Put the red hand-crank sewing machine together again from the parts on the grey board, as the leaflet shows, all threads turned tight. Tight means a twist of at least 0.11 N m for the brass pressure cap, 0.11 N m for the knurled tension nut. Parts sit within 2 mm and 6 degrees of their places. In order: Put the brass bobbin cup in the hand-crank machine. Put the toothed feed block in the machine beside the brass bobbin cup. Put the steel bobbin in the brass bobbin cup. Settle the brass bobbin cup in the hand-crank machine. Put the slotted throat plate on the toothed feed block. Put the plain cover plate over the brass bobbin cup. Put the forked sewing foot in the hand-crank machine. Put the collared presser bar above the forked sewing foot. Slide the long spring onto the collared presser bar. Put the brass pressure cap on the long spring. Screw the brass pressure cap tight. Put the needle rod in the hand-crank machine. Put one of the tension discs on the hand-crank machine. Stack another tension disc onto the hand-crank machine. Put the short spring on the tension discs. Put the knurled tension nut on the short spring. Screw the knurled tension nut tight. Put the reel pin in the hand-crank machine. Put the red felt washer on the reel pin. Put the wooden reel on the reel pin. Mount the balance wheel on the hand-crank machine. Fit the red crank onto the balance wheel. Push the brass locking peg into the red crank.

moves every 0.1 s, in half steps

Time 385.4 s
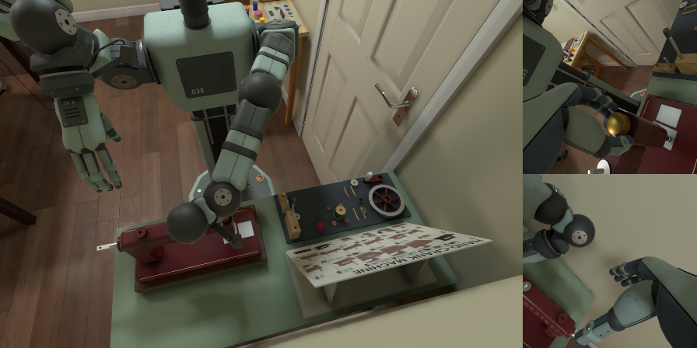C557 R442591321500600501526501403080t513490603i518589604m503590605r489590602e378549376 L480649321501600499485499401038t513486604i520436605m505435605r491467555e503592363

L503498505500420500500
L503498505498408501500
L502496503498404501500
L501496504498406501500
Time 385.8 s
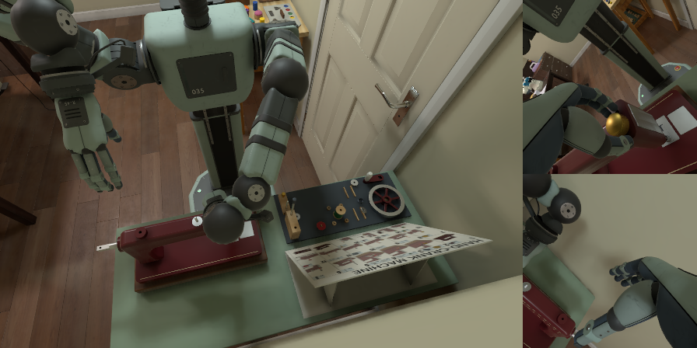C557 R442591320500600501526501403080t513490603i518589604m503590605r489590602e378549376 L481649321501600499550498413038t513486604i520436605m505435605r491467555e516583364

L501498504501406502500
L501498504499406503500
L501498502498406501500
L501496502498404501500e560460537
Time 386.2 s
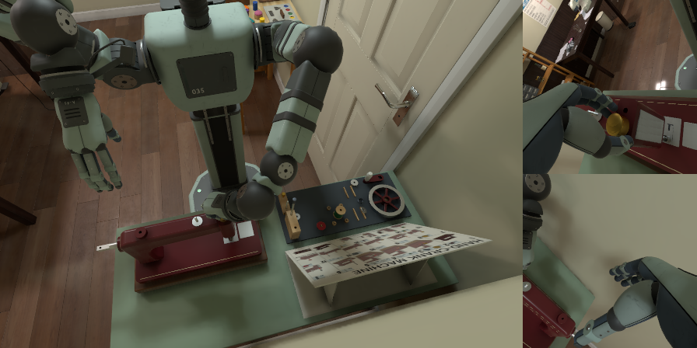C557 R442591320500600501526501403080t513490603i518589604m503590605r489590602e378549376 L481649321501600499595499469038t513486604i520436605m505435605r491467555e530571371

L502498503498406501500
L502498503498406501500
L499498503500406500500
L498498501500404500500
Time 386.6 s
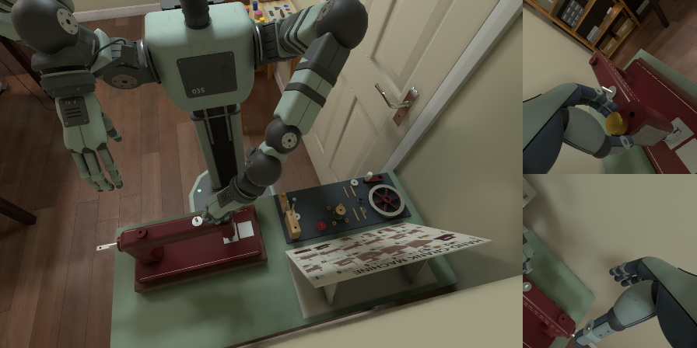C557 R442591321500600501526501403080t513490603i518589604m503590605r489590602e378549376 L481649321501600500592499540038t513486604i520436605m505435605r491467555e538563379

L498498501498404501500e488474518
L501498502498416501500
L501498502498430501500
L500498500498454501500
